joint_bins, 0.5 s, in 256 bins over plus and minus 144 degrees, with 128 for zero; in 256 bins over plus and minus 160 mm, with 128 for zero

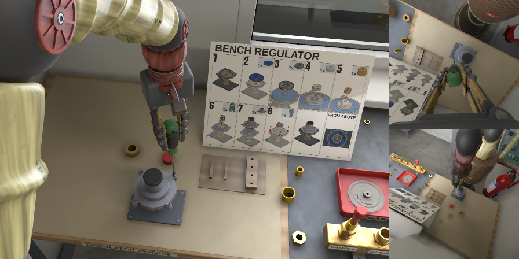R joints 11 -1 31 104 -2 48 -34, 482 -98 257, -5 -2 -100, -40 92 0, 30. Torso joints 249. Camera -37 -179 950, 61 4 -79, 7 -100 1

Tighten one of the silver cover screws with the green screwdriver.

127 127 128 130 126 124 74 41 128
